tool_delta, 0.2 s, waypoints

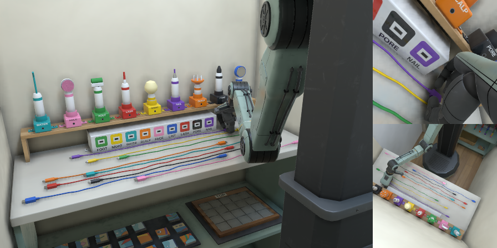R 171 530 1343, 16 97 15, -34 -9 94, 10, tips 23 36 129, 24 77 130, 8 53 90, -14 49 80. Base. Camera 533, -1 35 94, 100 2 0

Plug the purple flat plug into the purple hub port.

R501499508500500500499t500500500i500500500m500500500r500500500
